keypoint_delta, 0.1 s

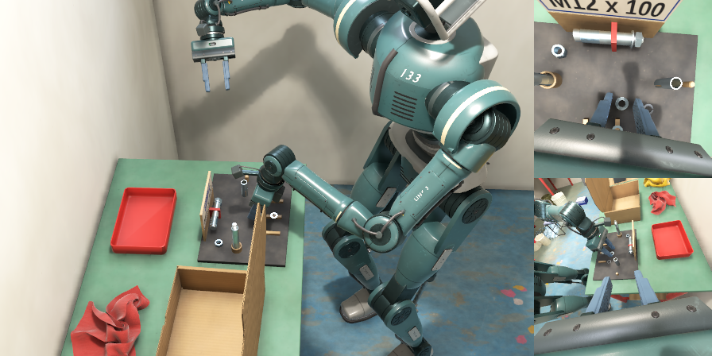R -158 1162 1429, 9 66 -74, -99 4 -9, 40. L -65 1379 1192, -32 94 10, 27 -1 96, 37. Base. Camera 1413, -2 73 69, 100 2 0

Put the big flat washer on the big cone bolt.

R500500500 L500510500 B500500500
